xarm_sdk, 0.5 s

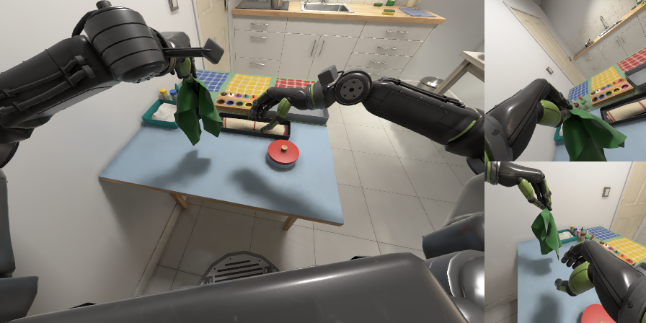R 452 -109 224, -14 63 -77, 87 45 21, 36, tips 15 22 125, 21 73 125, 4 72 125, -12 73 122, -28 75 109. L 536 59 325, 49 -6 -87, -86 11 -50, 0, tips 12 -40 124, 21 -50 125, 2 -50 125, -13 -47 121, -28 -49 109. Base. Camera 96 -12 517, 60 -8 -79, -14 -99 0
right.set_servo_cartesian([451.9, -108.9, 223.8, 164.7, -37.3, 126.7])
right.set_gripper_position(317)
right.move_thumb(15.0, 21.6, 124.5)
right.move_index(21.4, 72.7, 125.3)
right.move_middle(4.3, 72.1, 125.2)
right.move_ring(-12.2, 72.9, 121.7)
right.move_little(-27.8, 74.8, 109.4)
left.set_servo_cartesian([535.9, 58.9, 325.0, -150.3, 0.1, -97.1])
left.set_gripper_position(0)
left.move_thumb(11.8, -39.5, 123.8)
left.move_index(21.5, -49.5, 125.4)
left.move_middle(2.5, -50.4, 124.9)
left.move_ring(-12.8, -46.9, 121.4)
left.move_little(-27.6, -49.1, 109.5)
base.move(0.0, 0.0, 0.0)

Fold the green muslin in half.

right.set_servo_cartesian([460.1, -79.2, 239.6, 165.0, -53.2, 113.3])
right.move_thumb(15.1, 21.2, 124.6)
right.move_index(20.9, 72.9, 125.2)
right.move_middle(4.4, 72.0, 125.2)
right.move_ring(-12.3, 73.5, 121.7)
right.move_little(-27.8, 74.6, 109.4)
left.set_servo_cartesian([535.9, 59.0, 325.0, -150.2, 0.1, -97.1])
left.move_thumb(20.0, -77.1, 102.7)
left.move_index(18.4, -27.2, 114.2)
left.move_middle(4.6, -40.5, 119.8)
left.move_ring(-12.6, -47.4, 122.0)
left.move_little(-28.0, -49.8, 109.4)
base.move(0.1, 0.0, 0.0)
